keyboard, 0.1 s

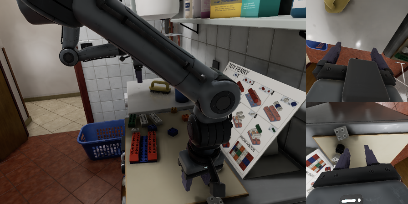R 86 408 385, -5 96 27, -96 4 -29, 45. L -110 337 1136, 0 100 0, 17 0 -98, 94. Base. Camera 474, -3 40 91, 100 7 0

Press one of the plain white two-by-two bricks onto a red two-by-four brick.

R> d12 f3 s10 i1 q1
